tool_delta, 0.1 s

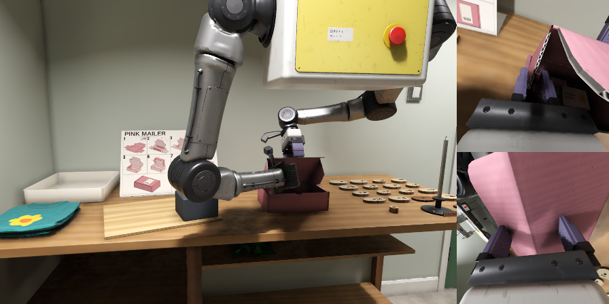R 245 183 1041, 6 84 -54, -10 54 83, 87. L 149 259 1019, -17 31 94, 98 -6 20, 20. Base. Camera 366, 0 15 99, 100 -1 0

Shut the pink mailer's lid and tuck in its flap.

R500500501500500500500 L500496474497500504500 B500500500
